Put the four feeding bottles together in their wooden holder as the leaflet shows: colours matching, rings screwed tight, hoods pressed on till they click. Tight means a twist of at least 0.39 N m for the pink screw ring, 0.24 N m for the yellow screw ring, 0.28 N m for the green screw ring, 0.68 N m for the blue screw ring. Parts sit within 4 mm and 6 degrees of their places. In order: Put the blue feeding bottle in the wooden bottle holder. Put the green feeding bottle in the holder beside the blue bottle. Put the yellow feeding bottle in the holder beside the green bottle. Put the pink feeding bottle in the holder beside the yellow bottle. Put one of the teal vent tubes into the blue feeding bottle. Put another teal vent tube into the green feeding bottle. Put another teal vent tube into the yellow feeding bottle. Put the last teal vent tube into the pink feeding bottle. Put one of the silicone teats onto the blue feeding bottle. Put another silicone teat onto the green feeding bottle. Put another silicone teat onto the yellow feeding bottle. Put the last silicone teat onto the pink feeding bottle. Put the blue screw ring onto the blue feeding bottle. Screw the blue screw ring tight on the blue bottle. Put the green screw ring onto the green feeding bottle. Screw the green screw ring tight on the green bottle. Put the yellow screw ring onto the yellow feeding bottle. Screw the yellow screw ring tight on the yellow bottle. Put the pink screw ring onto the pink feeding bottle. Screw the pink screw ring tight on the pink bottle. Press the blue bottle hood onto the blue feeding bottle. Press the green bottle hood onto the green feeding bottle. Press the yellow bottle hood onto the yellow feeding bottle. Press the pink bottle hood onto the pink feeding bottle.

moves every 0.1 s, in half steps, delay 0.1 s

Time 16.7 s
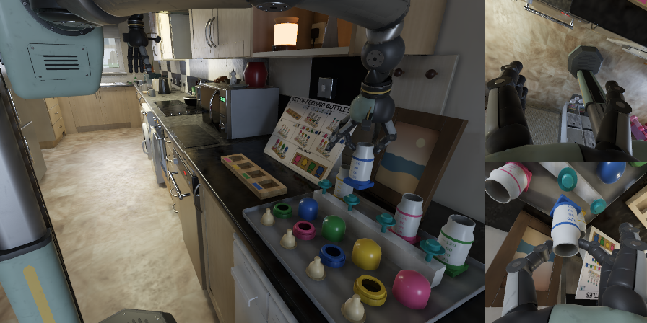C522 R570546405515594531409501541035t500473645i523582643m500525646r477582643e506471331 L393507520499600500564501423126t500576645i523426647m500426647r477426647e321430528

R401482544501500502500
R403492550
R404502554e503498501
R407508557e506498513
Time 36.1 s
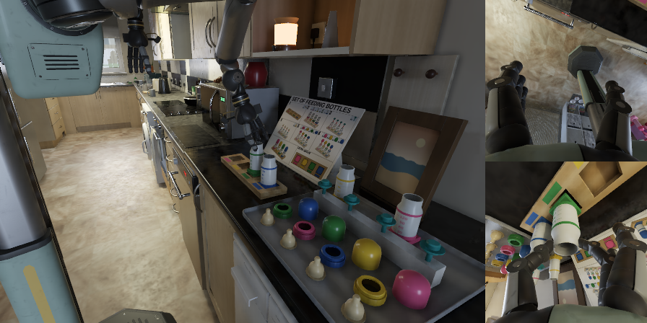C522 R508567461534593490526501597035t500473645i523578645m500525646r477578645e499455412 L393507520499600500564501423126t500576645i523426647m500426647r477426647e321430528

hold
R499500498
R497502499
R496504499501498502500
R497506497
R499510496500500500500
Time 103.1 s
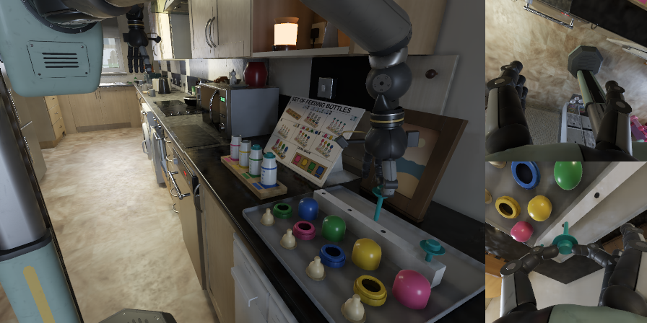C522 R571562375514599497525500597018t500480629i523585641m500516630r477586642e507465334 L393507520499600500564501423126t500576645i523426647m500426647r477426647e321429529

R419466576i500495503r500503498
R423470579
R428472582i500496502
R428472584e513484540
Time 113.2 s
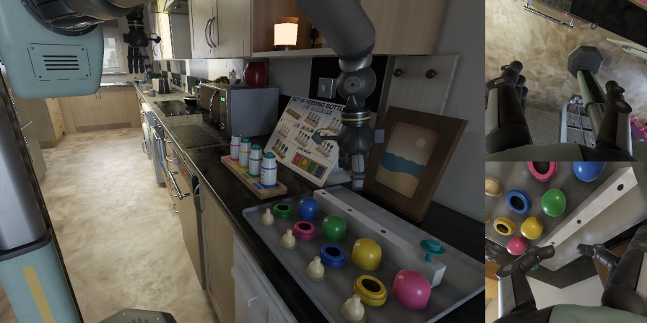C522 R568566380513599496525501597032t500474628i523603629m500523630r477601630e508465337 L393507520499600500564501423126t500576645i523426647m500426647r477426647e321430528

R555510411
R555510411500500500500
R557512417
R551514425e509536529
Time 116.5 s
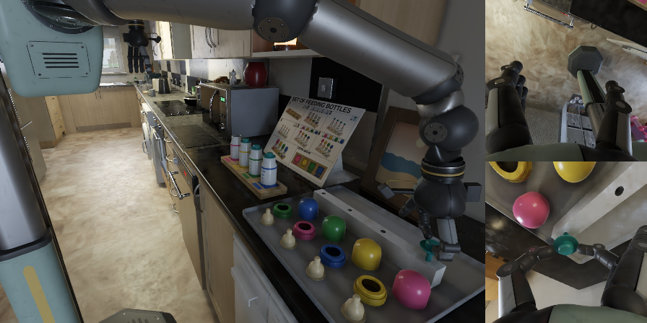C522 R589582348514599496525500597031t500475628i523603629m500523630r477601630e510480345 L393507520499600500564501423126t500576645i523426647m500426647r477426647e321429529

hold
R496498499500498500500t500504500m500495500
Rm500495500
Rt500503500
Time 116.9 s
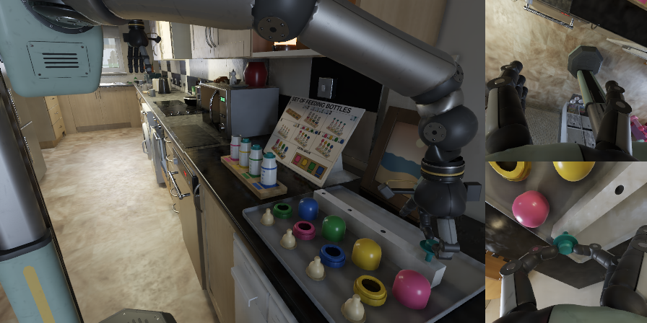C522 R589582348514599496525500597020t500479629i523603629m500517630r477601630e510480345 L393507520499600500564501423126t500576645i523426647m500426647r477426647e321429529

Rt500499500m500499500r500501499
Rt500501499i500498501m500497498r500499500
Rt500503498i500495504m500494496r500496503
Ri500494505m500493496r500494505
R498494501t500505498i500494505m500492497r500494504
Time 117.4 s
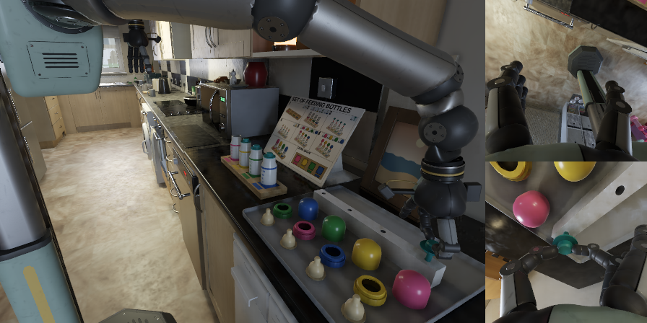C522 R589582348514599496525500597019t500480628i523599632m500516629r477595636e510480345 L393507520499600500564501423126t500576645i523426647m500426647r477426647e321429529

R496472501t500504499i500494505m500495499r500496503
R496448501i500493505
R496438499t500505498i500493505m500494498
R493440504t500506498i500494504m500492497r500501499
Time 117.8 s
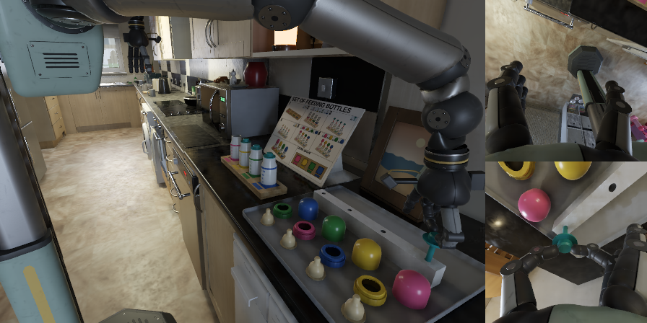C522 R589573348514599496525500597017t500480629i523591638m500515630r477590640e509474341 L393507520499600500564501423126t500576645i523426647m500426647r477426647e321429529

R482452523t500506497i500494504
R470464543m500491496r500499500
R456472565
R444474581501502502500
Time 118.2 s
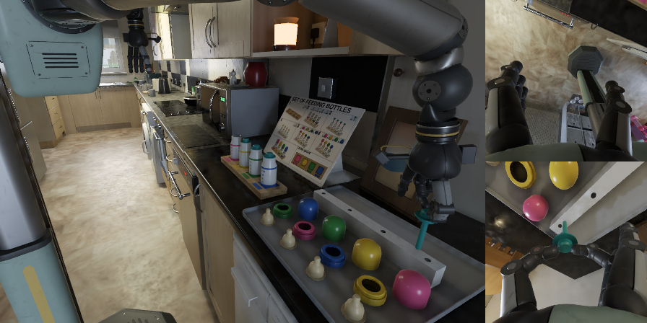C522 R584565356514599496524500597017t500481629i523585642m500515631r477585643e507469335 L393507520499600500564501423126t500576645i523426647m500426647r477426647e321429529

R437474592e498480492
R435476592e501482502
R438478589e504486511
R438478589
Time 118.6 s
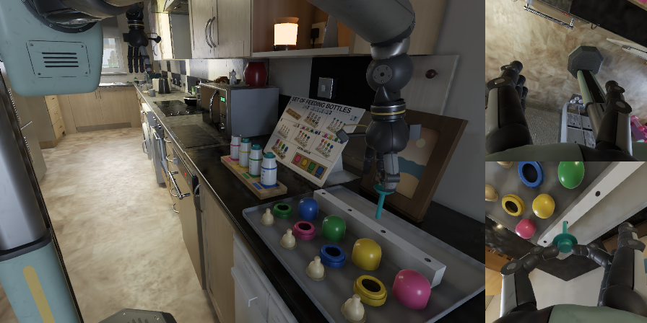C522 R571559376514599496525500597017t500481629i523585642m500515631r477584643e507465334 L393507520499600500564501423126t500576645i523426647m500426647r477426647e321429529

R440478588
R439480591
R438482589
R439482591
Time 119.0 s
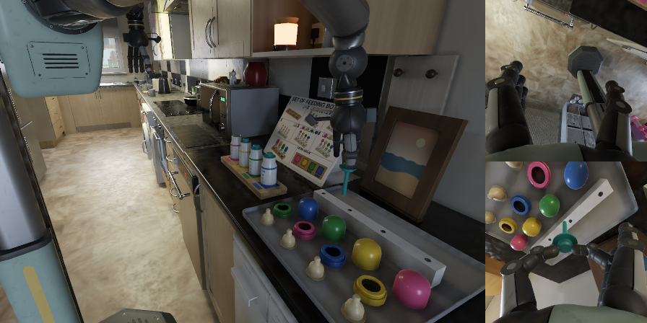C522 R558555396514599496525500597017t500481629i523585642m500515631r477584643e509464340 L393507520499600500564501423126t500576645i523426647m500426647r477426647e321429529

R439482591e513480555
R438482589e511468561
R438482589e509468568
R438484589e505464576
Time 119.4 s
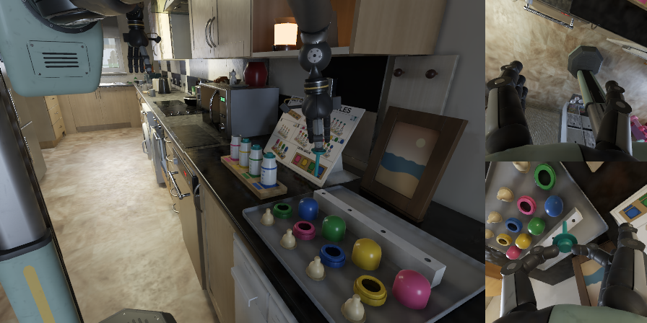C522 R545552416514599496525500597017t500481629i523585642m500515631r477584643e512458353 L393507520499600500564501423126t500576645i523426647m500426647r477426647e321429529

R440482588e501460582
R440484588e498470585
R438484589503500501500e495482583
R437484592e490480587
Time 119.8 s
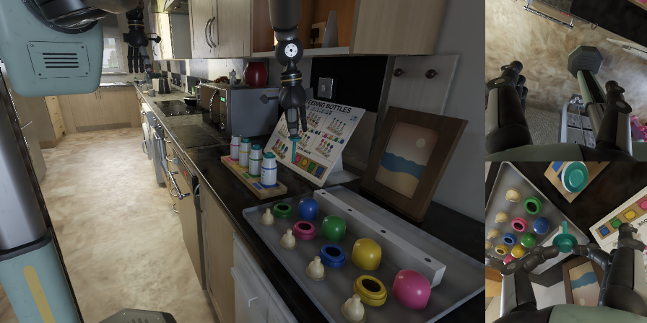C522 R532549436514599496525500597017t500481629i523585642m500515631r477584643e511452370 L393507520499600500564501423126t500576645i523426647m500426647r477426647e321429529

R438486589e483476592
R440488587e479484593
R438488589e477498591
R438488589e469490592
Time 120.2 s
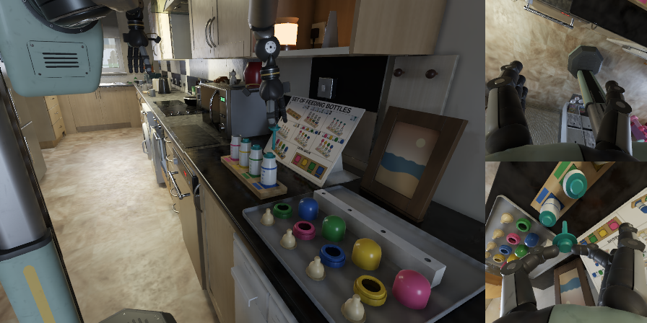C522 R519546456514599496525500597017t500481629i523585642m500515631r477584643e507448390 L393507520499600500564501423126t500576645i523426647m500426647r477426647e321429529

R440490587e459484595
R440488587e455490590
R440492587e453504589
R440494587e448510588
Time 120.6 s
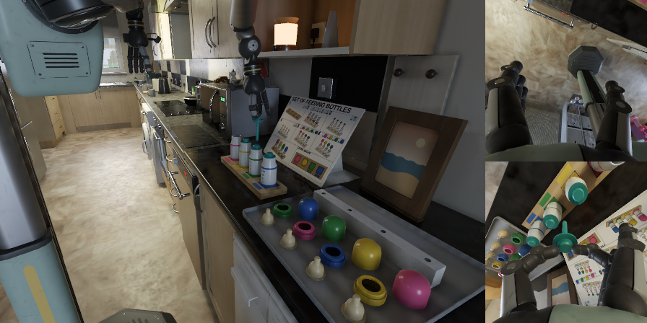C522 R506544476514599496526500597017t500481629i523585642m500515631r477584643e498446410 L393507520499600500564501423126t500576645i523426647m500426647r477426647e321429529

R439498585e443514585
R439500585
R445504578
R455510563
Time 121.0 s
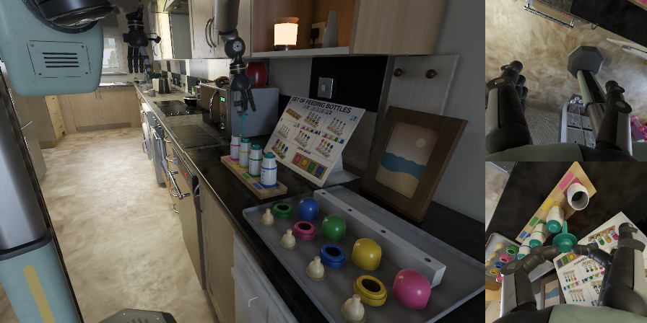C522 R493545495514599496526501597017t500481629i523585642m500515631r477584643e485449428 L393507520499600500564501423126t500576645i523426647m500426647r477426647e321429529

R469516541
R484518522
R494510506
hold
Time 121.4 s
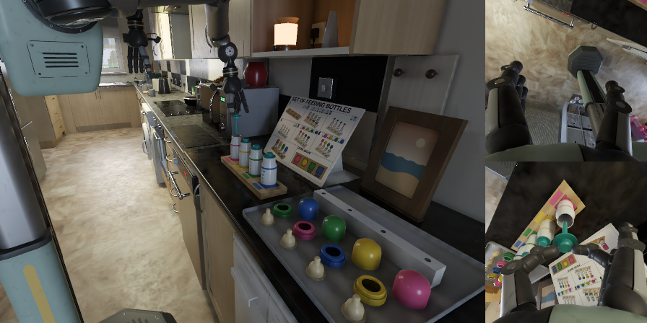C522 R489548502514599496526500597017t500481629i523585642m500515631r477584643e479453434 L393507520499600500564501423126t500576645i523426647m500426647r477426647e321429529

hold
hold
hold
hold
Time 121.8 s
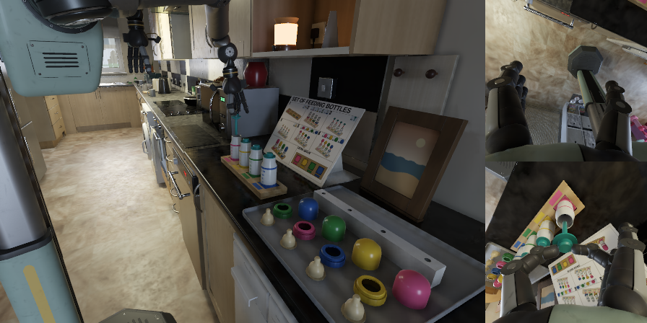C522 R489548502514599496525500597017t500481629i523585642m500515631r477584643e479453434 L393507520499600500564501423126t500576645i523426647m500426647r477426647e321429529

hold
R504500492
hold
hold
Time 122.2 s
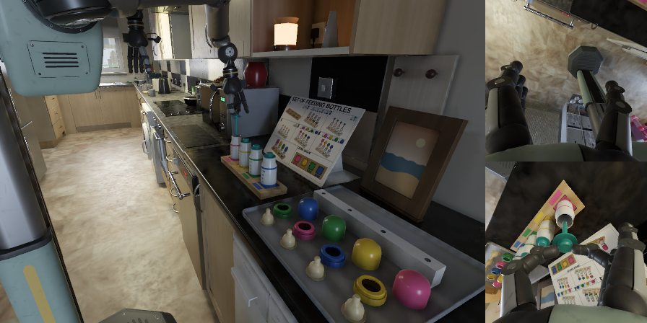C522 R489549502514599496525500597017t500481629i523585642m500515631r477584643e480453434 L393507520500600500564500423126t500576645i523426647m500426647r477426647e321429529

hold
hold
R497520497
R497542497501500497500
R497556497
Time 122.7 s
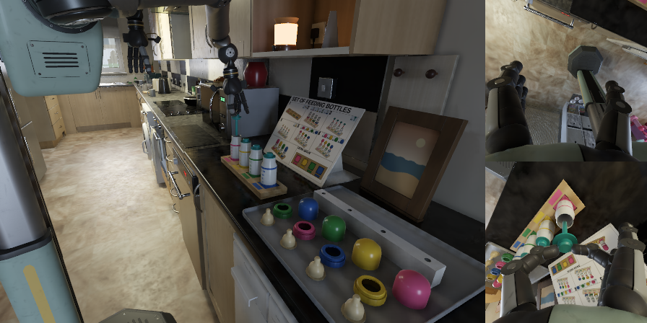C522 R489552502514599496525500597017t500481629i523585642m500515631r477584643e480456434 L393507520500600500564501423126t500576645i523426647m500426647r477426647e321429529

R499558496501500497500
R499550496501500497500e489532512
R499536496e490520509
R499516496
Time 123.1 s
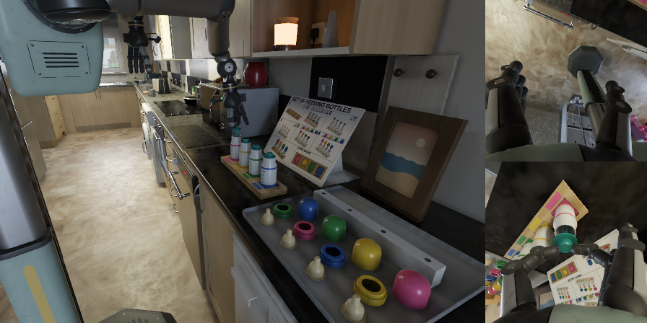C522 R489563502516599497525499597017t500481629i523585642m500515631r477584643e479463436 L393507520499600500564501423126t500576645i523426647m500426647r477426647e321429529

hold
R501498496
hold
hold
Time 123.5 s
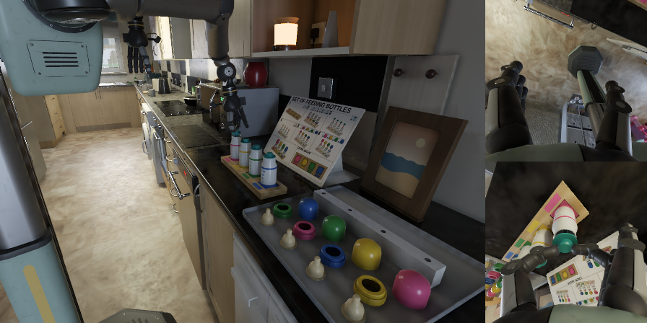C522 R489565502516599497526499597017t500481629i523585642m500515631r477584643e479463436 L393507520500600500564500423126t500576645i523426647m500426647r477426647e321429529

hold
hold
R499500496
R501502496
R501506496
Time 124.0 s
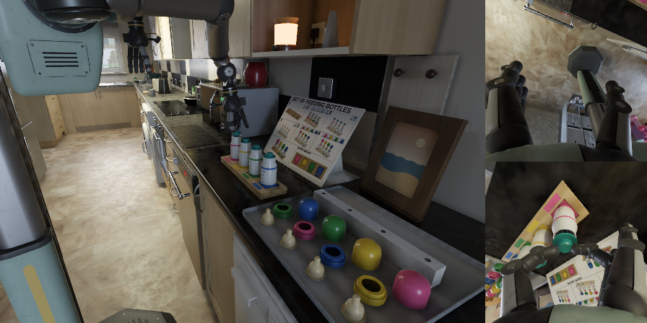C522 R489565502516599497526499597017t500481629i523585642m500515631r477584643e479463436 L393507520499600500564501423126t500576645i523426647m500426647r477426647e321429529

R501508496
R498510494
R498510494
R501510496
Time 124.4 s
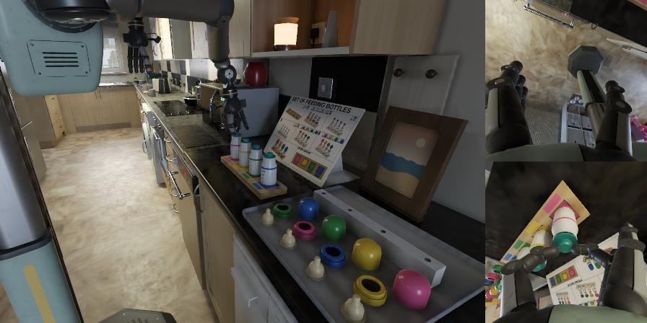C522 R489568502516599497526499597017t500481629i523585642m500515631r477584643e479465436 L393507520499600500564501423126t500576645i523426647m500426647r477426647e321429529

R501508496
R499506496
R499498496
hold
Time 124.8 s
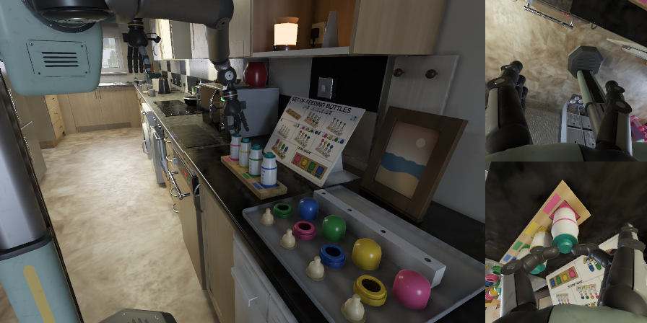C522 R489569502516599497525499597017t500481629i523585642m500515631r477584643e479466436 L393507520500600500564500423126t500576645i523426647m500426647r477426647e321429529

hold
hold
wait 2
R499496496500502500500t500503499m500495498r500503498
Rt500499500m500499500r500501500
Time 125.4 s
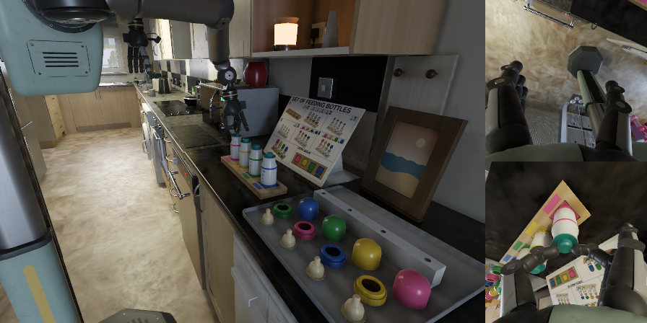C522 R489569502516599497526499597017t500481629i523585642m500515631r477584643e479466436 L393507520499600500564501423126t500576645i523426647m500426647r477426647e321429529

Rm500501500
Rt500499500
R501496496t500498500m500502500
R501494496t500496500i500507495m500505500r500508495
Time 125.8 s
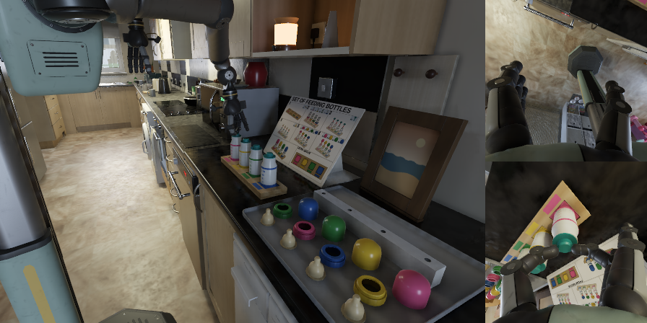C522 R489568502516599497526499596019t500480629i523585642m500516631r477584643e479465436 L393507520499600500564500423126t500576645i523426647m500426647r477426647e321429529

R499486496t500493500i500510493m500508500r500513491
R499478496500498500500t500495500i500510493
R499476496t500497500i500511491r500506495
R499480496i500509493r500504496
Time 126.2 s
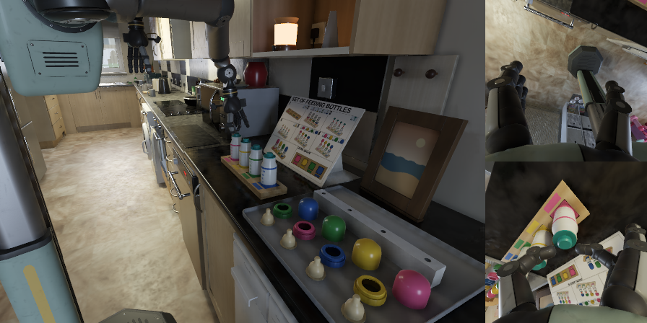C522 R489565502516599497526499597031t500475629i523594636m500523631r477595636e479463436 L393507520499600500564501423126t500576645i523426647m500426647r477426647e321429529

R499486496r500504496
hold
R501498496i500501499
hold
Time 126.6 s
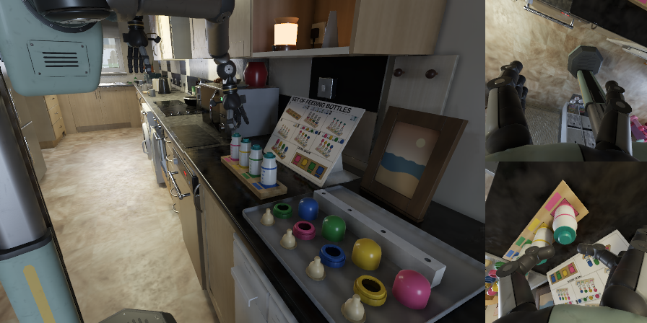C522 R489563502516599497525499597033t500474629i523602629m500524631r477594636e479462436 L393507520499600500564500423126t500576645i523426647m500426647r477426647e321429529

R500496494t500502500m500498499r500508493
R501484485t500501500
R505472469t500503499i500500499m500495498r500506495
R513470437t500501500i500502498m500499500r500506495
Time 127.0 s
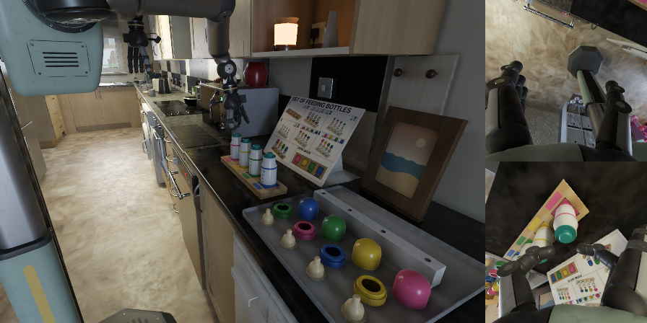C522 R489561500516599497526499597030t500475629i523601631m500523630r477597634e482459433 L393507520499600500564500423126t500576645i523426647m500426647r477426647e321429529

R522476411500496500500i500502498e566466431
R525484395499492503500t500501500i500503498m500498500r500503497e567466420
R525490393497486505500i500503497m500499500r500502498
R524496391497482505500
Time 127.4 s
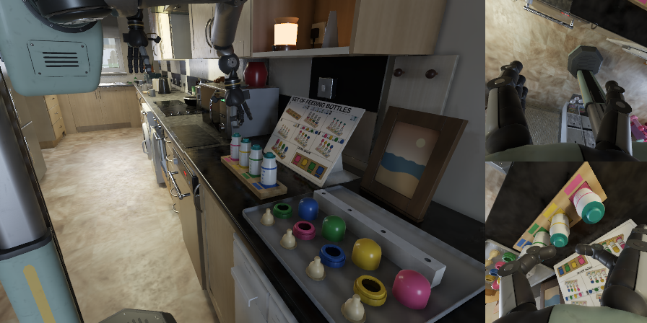C522 R494557481515599497521499598027t500476629i523600631m500520630r477601630e497452415 L393507520499600500564500423126t500576645i523426647m500426647r477426647e321429529

R523500396497480505500t500503499i500500499m500497499r500499501
R525502393498476507500t500501501i500501499m500500501r500501499e542484409
R524504391496474508500t500501500m500499500r500500499e537488406
R526506391498474507500t500501501m500501501r500501499e532498404
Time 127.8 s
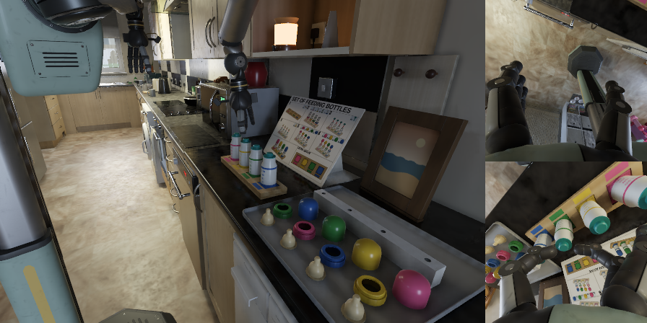C522 R499557458512599498504501600024t500477629i523602629m500519630r477602630e507449393 L393507520500600500564500423126t500576645i523426647m500426647r477426647e321429529

R525512393498474507500t500501500e526500404
R527514393498474507500e521510401
R525518393498474507500e519528389
R523522394498474507500e513544384
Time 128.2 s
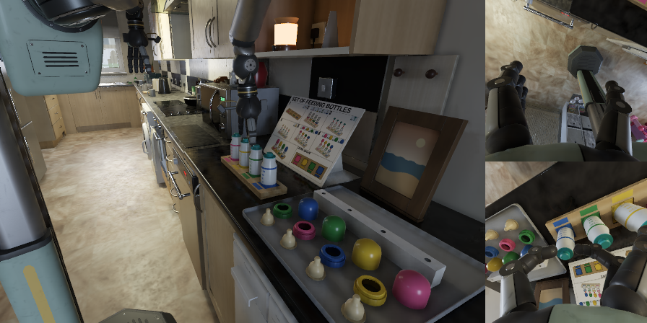C522 R504560435507600499484502599024t500478629i523603629m500520631r477603629e512452370 L393507520500600500564500423126t500576645i523426647m500426647r477426647e321429529

R525526393500476506500e503546386
R526532397499478504500e495538392
R522540398499478504500e487544401
R520548405499482504500e483546413
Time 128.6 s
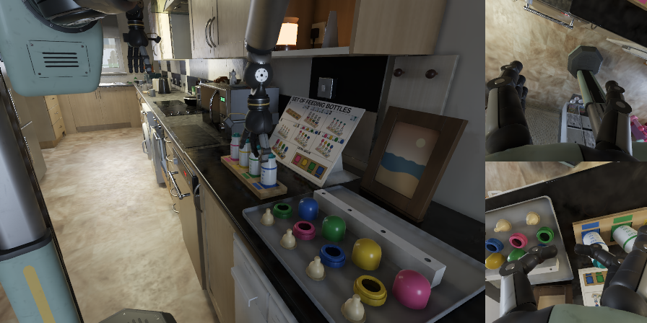C522 R509566413502600500466501594024t500478629i523603629m500520631r477603629e510461345 L393507520500600500564500423126t500576645i523426647m500426647r477426647e321429529

R518558412499486503500e481550426
R515564430500490500500
R509564451500496500500
R505550475
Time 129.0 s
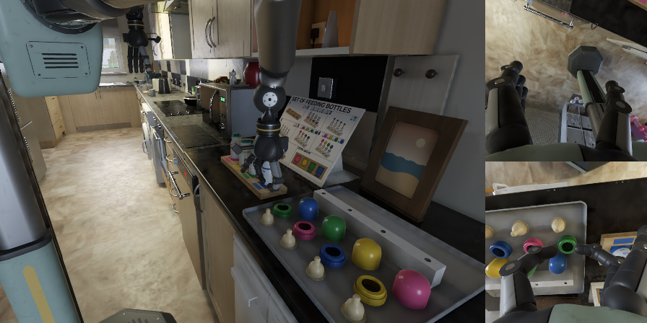C522 R513580396500600500457500590024t500478629i523603629m500520631r477603629e506470333 L393507520499600500564501423126t500576645i523426647m500426647r477426647e321429529

R501536489
R499518496
hold
hold
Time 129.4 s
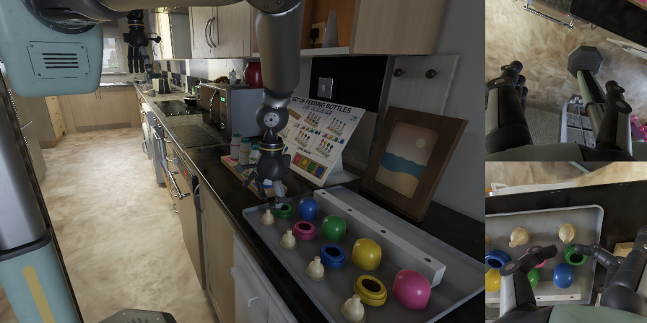C522 R514586394500600500457500590024t500478629i523603629m500520631r477603629e506472333 L393507520499600500564501423126t500576645i523426647m500426647r477426647e321429529

hold
hold
hold
hold
hold
